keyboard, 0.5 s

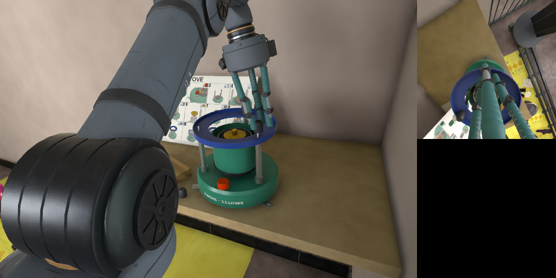R 105 267 579, 18 97 -16, -21 -12 -97, 31. Base. Camera 523, -5 46 88, 99 11 0

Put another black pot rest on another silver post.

> d1 f18 x9
